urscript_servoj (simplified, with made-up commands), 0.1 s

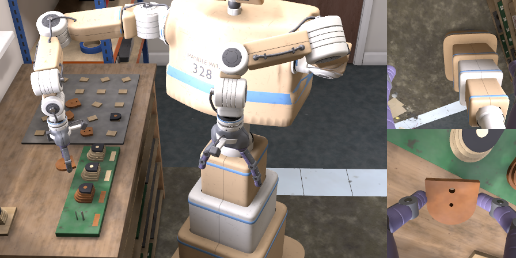R joints 90 63 -108 100 -72 -4 77, 343 -440 881, -1 -1 -100, 65 76 -1, 54, tips 0 -35 146, 0 35 147. L joints 131 12 -118 89 -72 39 -107, 413 162 1123, 0 0 -100, 0 -100 0, 126, tips 0 75 146, 0 -74 147. Torso joints 551. Base. Camera 1316 558 2022, -69 -38 -61, -46 89 -3
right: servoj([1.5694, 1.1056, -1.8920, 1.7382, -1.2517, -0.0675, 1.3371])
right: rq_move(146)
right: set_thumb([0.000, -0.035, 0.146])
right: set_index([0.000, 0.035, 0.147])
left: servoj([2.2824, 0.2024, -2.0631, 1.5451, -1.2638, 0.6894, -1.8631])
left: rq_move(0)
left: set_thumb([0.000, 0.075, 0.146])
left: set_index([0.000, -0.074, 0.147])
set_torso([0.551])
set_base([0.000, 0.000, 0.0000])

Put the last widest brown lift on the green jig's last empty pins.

right: servoj([1.5357, 0.8938, -1.8379, 1.5597, -1.2652, -0.0242, 1.5708])
right: rq_move(176)
right: set_thumb([0.000, -0.029, 0.145])
right: set_index([0.000, 0.027, 0.145])
left: servoj([2.2825, 0.2022, -2.0621, 1.5460, -1.2640, 0.6897, -1.8618])
set_base([0.000, 0.000, 0.0001])
